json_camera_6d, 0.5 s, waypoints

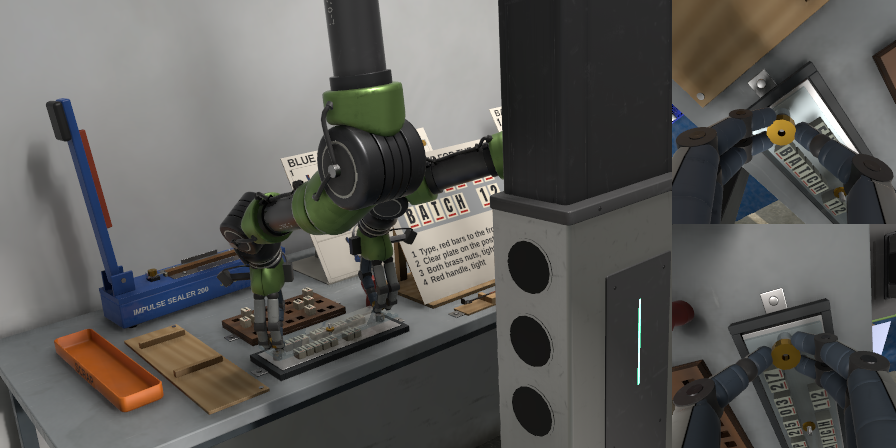R 79 144 1489, 9 96 26, 42 20 -88, 15, tips 0 -17 145, 12 15 146, -12 15 146. L -104 194 1371, 8 96 26, 14 -27 95, 14, tips 0 16 145, 12 -15 146, -12 -15 146. Base. Camera 605, -9 -96 -28
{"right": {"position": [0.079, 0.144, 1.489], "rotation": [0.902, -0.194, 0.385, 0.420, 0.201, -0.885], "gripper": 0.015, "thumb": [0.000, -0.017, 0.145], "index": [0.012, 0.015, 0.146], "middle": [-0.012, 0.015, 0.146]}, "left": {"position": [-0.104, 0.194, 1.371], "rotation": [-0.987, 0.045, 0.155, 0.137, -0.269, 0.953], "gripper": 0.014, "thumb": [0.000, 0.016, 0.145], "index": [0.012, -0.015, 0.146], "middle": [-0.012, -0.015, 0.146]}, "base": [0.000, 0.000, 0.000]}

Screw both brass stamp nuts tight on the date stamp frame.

{"right": {"position": [0.079, 0.142, 1.489], "rotation": [0.652, 0.155, -0.742, -0.753, 0.241, -0.612], "gripper": 0.000, "thumb": [0.000, -0.005, 0.140], "index": [0.012, 0.007, 0.144], "middle": [-0.012, 0.006, 0.143]}, "left": {"position": [-0.104, 0.193, 1.371], "rotation": [-0.136, -0.265, 0.955, 0.987, -0.120, 0.107], "gripper": 0.000, "thumb": [0.000, 0.004, 0.140], "index": [0.012, -0.008, 0.143], "middle": [-0.012, -0.008, 0.143]}, "base": [0.000, 0.000, 0.000]}
